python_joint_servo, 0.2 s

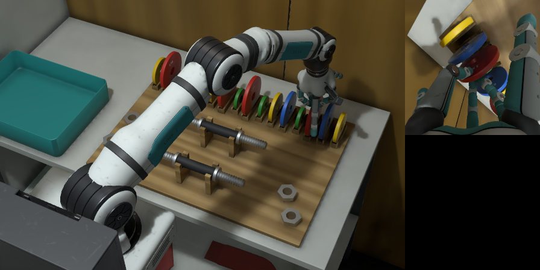R joints 18 61 57 5 50 -111, 781 -220 132, 20 0 -98, 1 100 0, 7, tips 0 -12 145, 106 -34 136, 6 10 146, -6 10 146, -106 -34 135. Torso joints 737. Base. Camera -482 -537 1354, 60 33 -73, 45 -89 -3
arm.servo_j([0.319, 1.067, 1.003, 0.086, 0.875, -1.933])
arm.gripper.move(0.007)
arm.move_thumb(0.000, -0.012, 0.145)
arm.move_index(0.106, -0.034, 0.136)
arm.move_middle(0.006, 0.010, 0.146)
arm.move_ring(-0.006, 0.010, 0.146)
arm.move_little(-0.106, -0.034, 0.135)
torso.move(0.737)
base.move(0.000, 0.000, 0.000)

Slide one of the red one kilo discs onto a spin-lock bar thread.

arm.servo_j([0.320, 1.024, 1.022, 0.085, 0.895, -1.932])
arm.gripper.move(0.010)
arm.move_thumb(0.000, 0.014, 0.125)
arm.move_index(0.101, -0.033, 0.139)
arm.move_middle(-0.007, -0.011, 0.129)
arm.move_ring(0.007, -0.011, 0.129)
arm.move_little(-0.100, -0.032, 0.140)
